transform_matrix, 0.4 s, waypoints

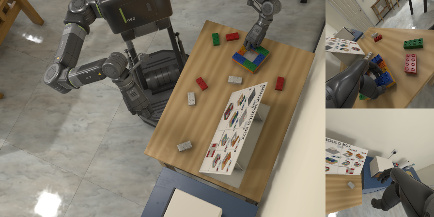R 507 -82 448, 0 0 -100, 97 26 0, 54, tips 15 12 124, 23 81 125, 6 81 125, -10 40 66, -22 39 59. L 197 473 45, 1 -1 -100, -54 84 -2, 25, tips 15 -26 124, 24 -66 125, 6 -66 125, -10 -43 56, -22 -41 51. Base. Camera 1061 42 1801, -36 -4 -93, 27 95 -15
right matrix: -0.258 0.966 0.003 0.507 0.966 0.258 -0.003 -0.082 -0.004 0.002 -1.000 0.448; gripper: 0.054; thumb: 0.015 0.012 0.124; index: 0.023 0.081 0.125; middle: 0.006 0.081 0.125; ring: -0.010 0.040 0.066; little: -0.022 0.039 0.059
left matrix: -0.839 -0.544 0.007 0.197 -0.544 0.839 -0.014 0.473 0.002 -0.016 -1.000 0.045; gripper: 0.025; thumb: 0.015 -0.026 0.124; index: 0.024 -0.066 0.125; middle: 0.006 -0.066 0.125; ring: -0.010 -0.043 0.056; little: -0.022 -0.041 0.051
base: 0.000 0.000 0.000

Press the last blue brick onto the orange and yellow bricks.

right matrix: -0.258 0.966 0.000 0.509 0.966 0.258 -0.004 -0.082 -0.004 -0.001 -1.000 0.448; index: 0.024 0.082 0.125; little: -0.022 0.040 0.059
left matrix: -0.840 -0.543 0.008 0.199 -0.543 0.840 -0.014 0.473 0.001 -0.017 -1.000 0.043; gripper: 0.011; thumb: 0.019 -0.061 0.110; index: 0.021 -0.049 0.119; middle: 0.005 -0.049 0.118; ring: -0.010 -0.042 0.056
base: 0.000 0.000 -0.001
